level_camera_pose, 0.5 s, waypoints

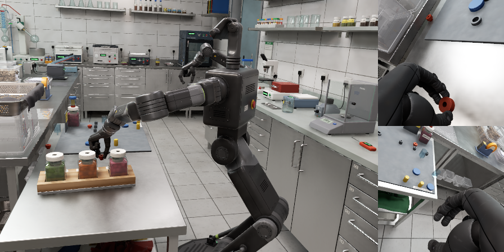R 2 282 2045, 0 100 0, -98 0 22, 30, tips 15 25 125, 24 69 126, 6 69 125, -10 40 66, -21 39 60. L -363 534 1405, 0 100 0, 92 0 -40, 17, tips 15 -29 124, 24 -62 126, 7 -60 125, -10 -41 59, -21 -41 54. Base. Camera 585, 1 26 96, 100 -5 0
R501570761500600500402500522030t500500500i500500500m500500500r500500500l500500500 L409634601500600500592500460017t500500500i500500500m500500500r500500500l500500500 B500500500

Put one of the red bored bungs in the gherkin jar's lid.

Rr500501499 L393607567498600498587500451002t501493499i499505499m500502499
